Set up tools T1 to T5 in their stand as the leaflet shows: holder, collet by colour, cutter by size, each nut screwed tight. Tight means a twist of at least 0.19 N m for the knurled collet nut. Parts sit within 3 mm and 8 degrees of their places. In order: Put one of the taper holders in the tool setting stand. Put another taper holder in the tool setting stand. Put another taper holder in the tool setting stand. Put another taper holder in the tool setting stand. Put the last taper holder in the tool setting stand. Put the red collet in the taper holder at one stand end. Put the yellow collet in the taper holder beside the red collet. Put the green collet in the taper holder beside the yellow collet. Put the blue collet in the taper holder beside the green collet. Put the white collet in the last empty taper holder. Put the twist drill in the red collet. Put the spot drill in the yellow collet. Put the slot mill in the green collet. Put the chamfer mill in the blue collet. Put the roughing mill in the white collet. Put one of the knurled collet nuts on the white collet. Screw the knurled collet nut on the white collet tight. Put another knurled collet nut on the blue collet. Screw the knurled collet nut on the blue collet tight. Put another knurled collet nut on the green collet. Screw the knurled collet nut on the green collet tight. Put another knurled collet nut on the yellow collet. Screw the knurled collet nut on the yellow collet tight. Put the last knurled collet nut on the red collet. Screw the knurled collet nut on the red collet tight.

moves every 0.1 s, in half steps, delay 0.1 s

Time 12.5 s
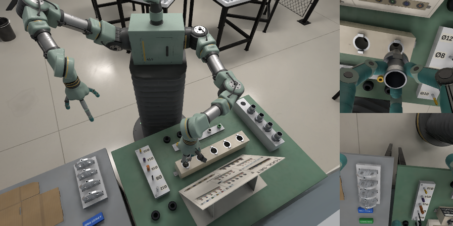C553 R403681395500600500600500503142t500418647i571541647m429541647e368595450 L521717349500600500460500408025t500520646i519489646m484490646e568665403

L503560503
L501542504
L501530504
L501516504
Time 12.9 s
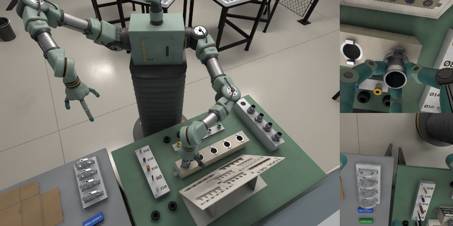C553 R403681395500600500600500503142t500418647i571541647m429541647e368594450 L521729349500600500460500408025t500520646i519489646m484490646e567671404

hold
hold
L501496501
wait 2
L503498503t501485492i479513488m519510489
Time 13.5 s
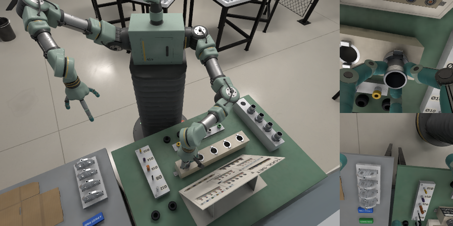C553 R403681395500600500600500503142t500418647i571541647m429541647e368595450 L521731349500600500460500408025t500520646i519489646m484490646e567672404

L503498503500498500500t500495498i492505497m507504497
L503498503500500500500t500501500i501500500m499500500
L503492503t500502500i502499500m498499500
L506466506t500503500i503498500m498498500
L513436513499502501500t500504500i503498500m497498500
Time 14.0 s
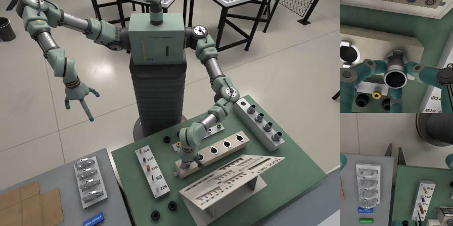C553 R403681395500600500600500503142t500418647i571541647m429541647e368595450 L521730349500600500460500408031t500523646i522488647m481489646e567671404

L535420530499504501500t500511500i508495500m490494500
L560424553500508500500
L584450572500510500500
L596474582501512501500
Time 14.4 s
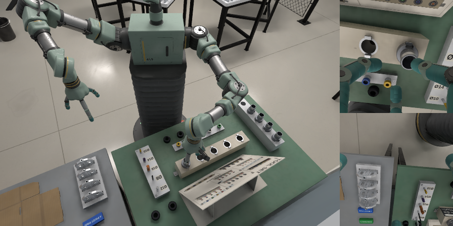C553 R403681395500600500600500503142t500418647i571541647m429541647e368594450 L530717356500600499456499410050t500533646i529483647m472483647e580664407

L603494586501512501500e607504567
L603500586503512500500m499500500e598510572
L603502586503510500500e598504581
L603500586501510499500e591500585
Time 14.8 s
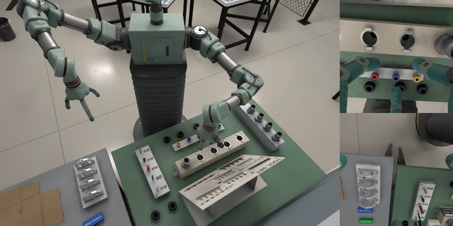C553 R403681395500600500600500503142t500418647i571541647m429541647e368594450 L548717371500600499450499413052t500534646i529483647m471483647e599664420

L602500588501512499500
L602498588500512500500
L602500588501512501500
L603502586501512501500
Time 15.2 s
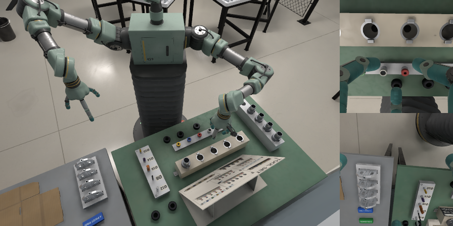C553 R403681395500600500600500503142t500418647i571541647m429541647e368594450 L566717386500600499444499417052t500534646i529483647m471483647e614663438

L603500586501512499500
L601500586501512499500
L601500586500512500500
L601500586500512500500
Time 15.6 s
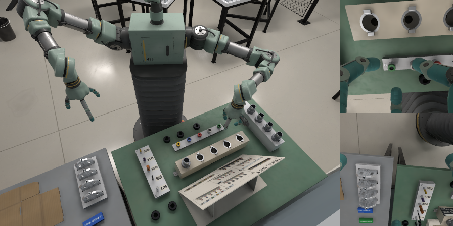C553 R404681395500600500600500503142t500418647i571541647m429541647e368594450 L584718401500600500438500422052t500534646i529483647m471483647e625659458

L602500588500512500500
L602500588500512500500
L601500586500512500500
L601500586500512500500
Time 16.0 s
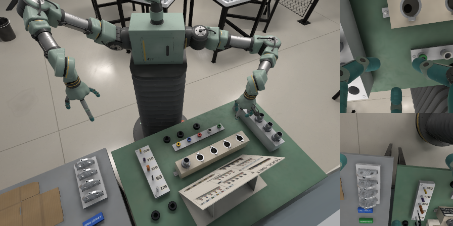C553 R404681395500600500600500503142t500418647i571541647m429541647e368594450 L602718415500600499432499426052t500534646i529483647m471483647e630653480

L601500586501510499500
L599500585501510499500
L587504575500510500500
L570508560500510500500e492480555
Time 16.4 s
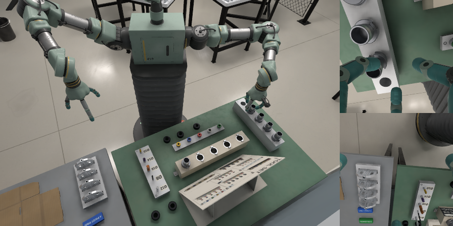C553 R404681395500600500600500503142t500418647i571541647m429541647e368594449 L620719430500600500428500431052t500534646i529483647m471483647e630645498

L542508537e495494532
hold
L503498506
hold
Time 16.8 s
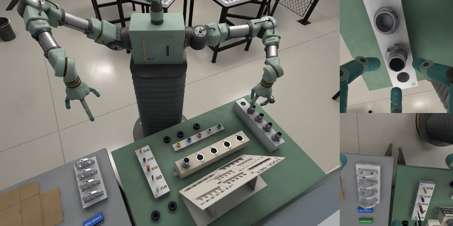C553 R404681395500600500600500503142t500418647i571541647m429541647e368595449 L626720434500600500426500433052t500534646i529483647m471483647e629644503

hold
L497518503500476500500t500497501i496502500m504502500
L497538503500452500500t500496501i495503500
L496554501500436500500t500496500m504503500
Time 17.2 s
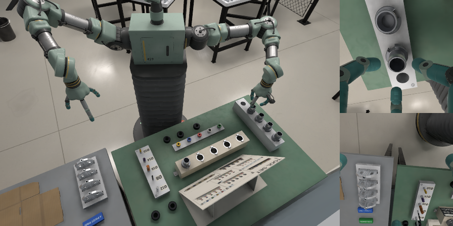C553 R404681395500600500600500503142t500418647i571541647m429541647e368595449 L625723434500600500434500425047t500532647i527484647m473484647e629645502

L497552500500436500500t500494500i495503500m504503500
L499536501500456500500t500494500i495503500m504503500
Lt500495500i495503500m504502500
L497502503499494499500t500494500i495503500m504502500
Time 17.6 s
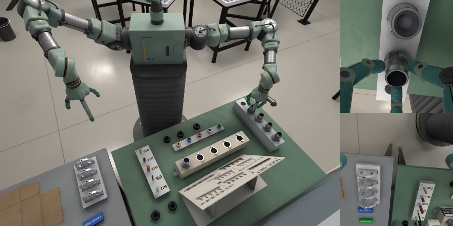C553 R404681395500600500600500503142t500418647i571541647m429541647e368595449 L625731434499600500459500409034t500525647i521487647m478487647e630646500

Lt500495500i495503500m504502500
Lt500499500i495503500m504502500
Li499501499m504502500
Lm505503500
Lt500490496i488507494m509505495
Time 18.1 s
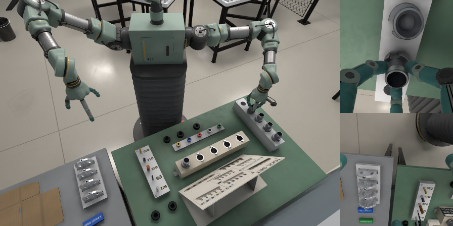C553 R404681395500600500600500503142t500418647i571541647m429541647e368595450 L625731434500600500459500409027t500523647i519489647m482490647e630646500

L499498501t500482493i478512489m517510490
Lt500482492i478512488m518510489
hold
Lt500483492i479514488m519511489
Lt500484493i480513489m517510490
L500492503
L500462503
L499426501
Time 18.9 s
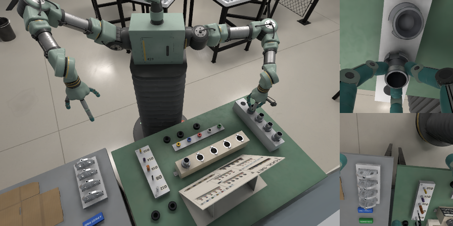C553 R404681395500600500600500503142t500418647i571541647m429541647e368595450 L625730434500600500459500409025t500521647i518489647m483490646e630646500

L497388500t500482491i477515486m520512488
L493370498t500480490i475516484m522513486e497490514
L469386480500502500500t500478489i473517482m525514484
L445416455500506500500
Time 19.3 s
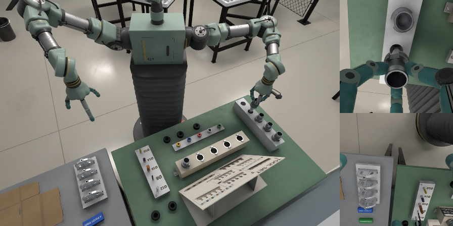C553 R404681395500600500600500503142t500418647i571541647m429541647e368594450 L624711433500600499459499409025t500521647i517489647m483491646e629644504

L419456431501510501500i473518482
L406480415500512500500
L398494410500512500500
L395496409500512500500
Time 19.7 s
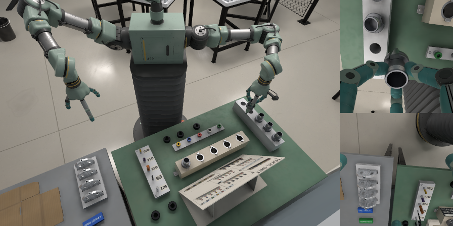C553 R404681395500600500600500503142t500418647i571541647m429541647e368594449 L610706420500600500453500412025t500521647i517489647m483490646e631649487

L394496411500512500500
L394494411500512500500
L394494411500512500500
L394494411500514500500
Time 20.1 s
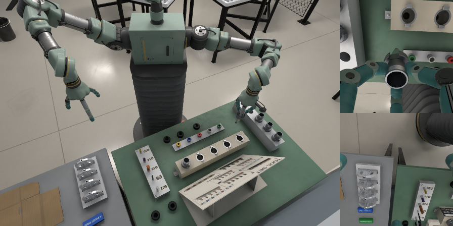C553 R404681395500600500600500503142t500418647i571541647m429541647e368594450 L591706404500600500447500415025t500521647i517489647m483490646e627656463

L395494409497514500500
L397494411497512500500
L397494411497512500500
L397494411500512500500i474519483
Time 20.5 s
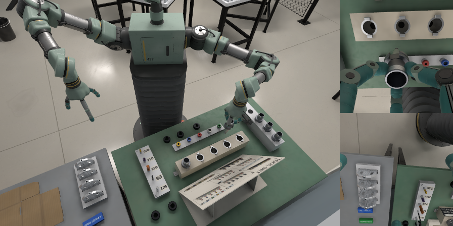C553 R404681395500600500600500503142t500418647i571541647m429541647e368594450 L573706387500600500440500420025t500521647i517489647m483490646e617660441

L397494411500512500500
L397494411500512500500
L397496411497514500500
L398496412497514500500
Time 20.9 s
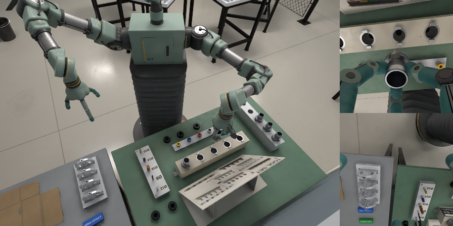C553 R403681395500600500600500503142t500418647i571541647m429541647e368594450 L555707371500600501434500424025t500521647i518490647m484490646e602660422

L410500425497512500500
L427504440499510501500
L458504465
L482500484i473518481
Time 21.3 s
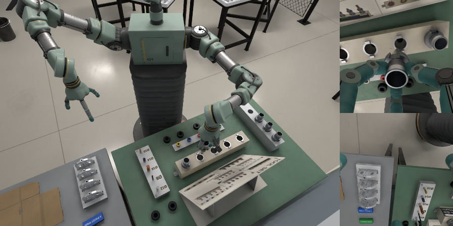C553 R403682395500600500600500503142t500418647i571541647m429541647e368594450 L541708359500600501430500429025t500521647i518490647m484490646e588660412

hold
hold
L501494504
hold
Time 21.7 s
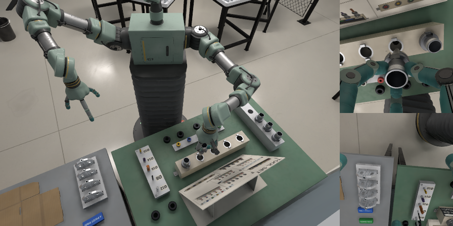C553 R403681395500600500600500503142t500418647i571541647m429541647e368594450 L541708359499600500430500429024t500521647i518490647m484490646e587660411

hold
L500518503499498499500
L501546504
L501576504500498500500
L501586504500498500500
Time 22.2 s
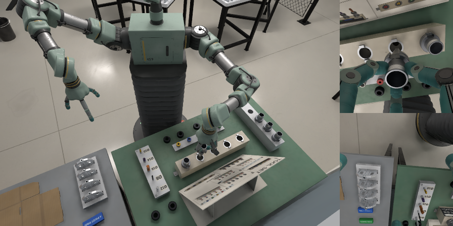C553 R403681395500600500600500503142t500418647i571541647m429541647e368594450 L541713359500600500430500428024t500521647i518490647m484490646e587664412

L500576503
L500560503
L500542503
L500532503
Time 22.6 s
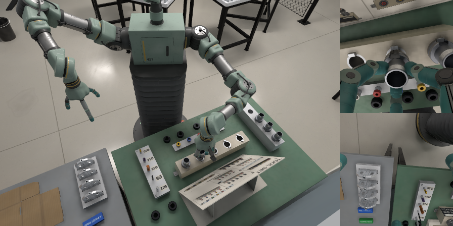C553 R403681395500600500600500503142t500418647i571541647m429541647e368594450 L541727359500600500431500428024t500521647i518490647m484490646e587672413

L500516503
hold
hold
L500500503t500483492i479514487m519511489
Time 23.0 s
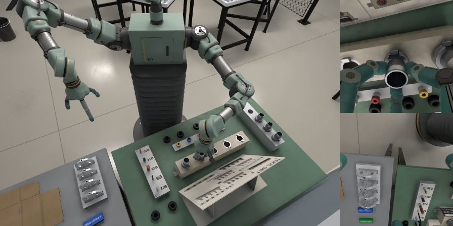C553 R403681395500600500600500503142t500418647i571541647m429541647e368594450 L541731359500600500431500428024t500521647i518490647m484490646e586673413

L500500503500498500500t500494498i493505497m507504497
L501498501t500501500i501500500m499500500
L501492501500500500500t500502500i502499500m498499500e494504497
L503468503t500503500i502499500m497499500e497490494
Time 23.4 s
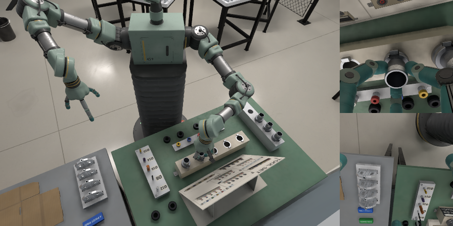C553 R403681395500600500600500503142t500418647i571541647m429541647e368594450 L541731359500600500431500427029t500523647i520489648m481489647e586673413

L507440507500498500500t500504500i503498500m497498500
L529420522500480500500t500511500i510494499m490494500
L556422540501460501500t500509500
L585446559501440501500
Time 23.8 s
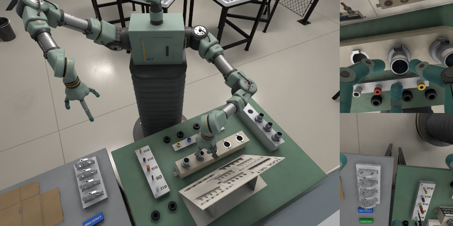C553 R403681395500600500600500503142t500418647i571541647m429541647e368594450 L545720361500600500439500421047t500533647i527484647m474485647e591668415

L604472569501430501500i502499500
L612494575500424500500
L615502575500422500500
L614502576501422499500e572516591
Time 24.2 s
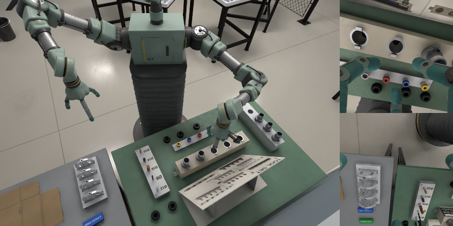C553 R403681395500600500600500503142t500418647i571541647m429541647e368594450 L563717373500600499478499402052t500534647i529483647m471483647e606668429

L612502575503422500500
L611500576501422499500
L612502575500422500500
L612502575500422500500
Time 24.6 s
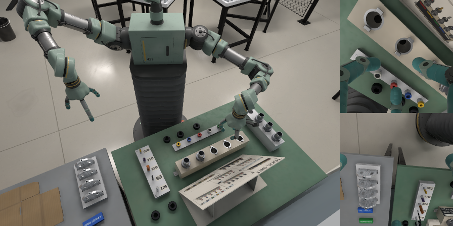C553 R403681395500600500600500503142t500418647i571541647m429541647e368594450 L583717386500600500526500403052t500534647i529483647m471483647e618670447

L612502575500422500500
L611500576500422500500
L611500576501422499500
L609500575500422500500
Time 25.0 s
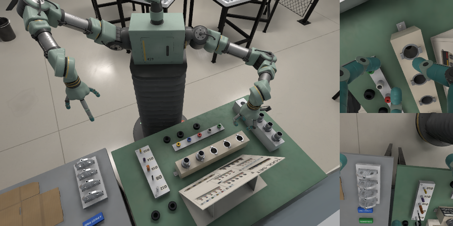C553 R404681395500600500600500503142t500418647i571541647m429541647e368594450 L603718399500600499567500426052t500534647i529483647m471483647e627665466

L609500575500422500500
L609500575500422500500
L608500574500422500500
L594504565500428500500
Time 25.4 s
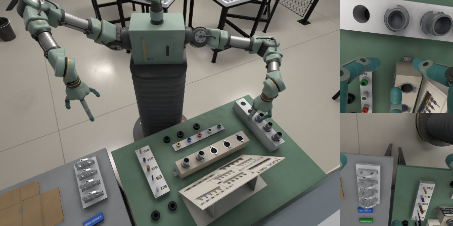C553 R404681395500600500600500503142t500418647i571541647m429541647e368594450 L623719412500600500594500465052t500534647i529483647m471483647e630653482

L577508553500440500500
L546508533500462500500
hold
L503500506501494499500
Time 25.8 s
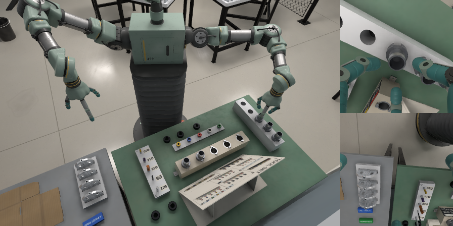C553 R404681395500600500600500503142t500418647i571541647m429541647e368594449 L633720418499600500600501492052t500534647i529483647m471483647e630646488

hold
hold
hold
L497508503500520500500t500495500i496502500m504502500
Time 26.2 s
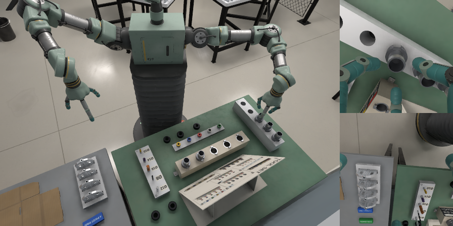C553 R404681395500600500600500503142t500418647i571541647m429541647e368594449 L633720419500600500600500493052t500534647i529483647m471483647e630646487

L499522501500540500500t500494500i495503500m504503500
L497536500500560500500t500494500m504503500
L497542500500568500500t500494500i495503500m504503500
L496540501500566500500t500494500i495503500m504502500
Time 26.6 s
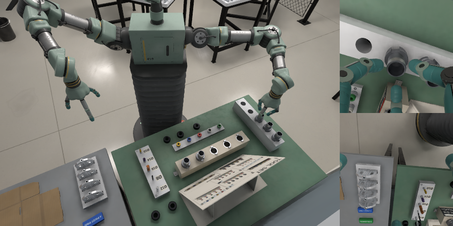C553 R404681395500600500600500503142t500418647i571541647m429541647e368594449 L633726418500600500593500464039t500527647i524486647m475486647e630648486

L497532503499556499500t500494500i495503500m504502500
L497518503499536499500t500494500i495503500m504502500
L497508503t500494500i495503500m504503500
L497500503t500499500i499500500m504503500
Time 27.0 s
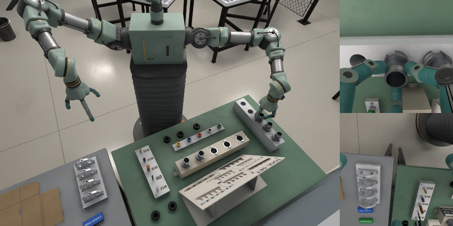C553 R404681395500600500600500503142t500418647i571541647m429541647e368594450 L633730418500600500581500441029t500521648i519489647m480488647e630650486

Lt500497499i498501499m501500500
Lt500489495i488507494m510506495
Lt500481491i479512488m519511489
Lt500477488i474515483m525514484
Lt500483492i481512489m518511490
